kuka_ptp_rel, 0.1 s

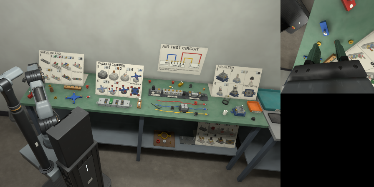R joints 29 41 78 0 61 -101, 536 -267 138, 0 0 -100, 95 -31 0, 44. Torso joints 532. Base. Camera -833 408 1323, 37 -63 -68, -84 -55 5

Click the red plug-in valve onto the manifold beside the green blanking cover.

PTP_REL {A1 -2.02, A2 3.15, A3 -5.12, A4 -0.14, A5 2.03, A6 -3.00}
